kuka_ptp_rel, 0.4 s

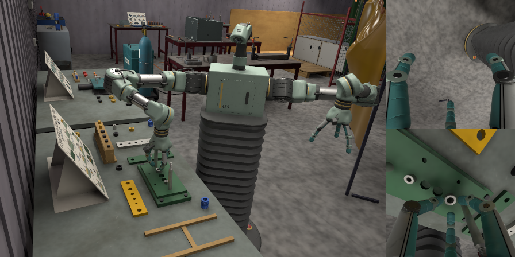R joints 102 62 -116 128 -121 94 4, 359 -305 69, -7 -4 -100, -84 -54 8, 34, tips 0 -25 146, 21 12 147, -22 13 147. L joints 122 86 -98 132 -122 135 -92, 290 402 228, 0 0 -100, 0 -100 0, 142, tips 0 82 147, 71 -41 147, -71 -41 147. Torso joints 380. Base. Camera 1469 -93 753, -91 -6 -41, -10 99 7

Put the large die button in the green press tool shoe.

R: PTP_REL {A1 12.44, A2 2.83, A3 3.50, A4 0.42, A5 6.77, A6 12.49, A7 -9.21}
R: GRIP(34.8)
L: PTP_REL {A1 0.00, A2 -0.04, A3 0.02, A4 0.03, A5 0.03, A6 0.00, A7 0.07}
